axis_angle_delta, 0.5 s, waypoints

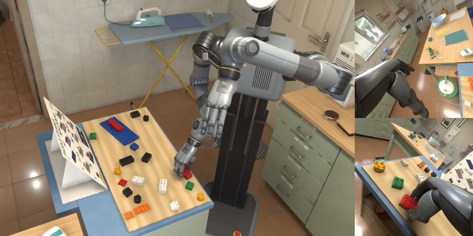R 365 -180 31, 1 1 -100, 89 -46 0, 29, tips 17 23 124, 25 68 125, 6 68 125, -13 40 67. L 592 -44 539, 0 0 -100, -100 0 0, 96, tips 17 13 122, 29 -106 123, 6 -107 125, -18 -107 121. Camera 1415 114 1191, -75 -25 -62, -35 93 5

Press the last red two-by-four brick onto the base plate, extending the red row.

right position: 0.0 0.0 0.0; gripper: 1.1; thumb: 0.4 3.4 -1.2; index: -0.1 -1.9 -0.5; middle: 0.0 -1.6 -0.6; ring: 0.0 0.0 -0.5
left position: 0.0 0.0 0.0
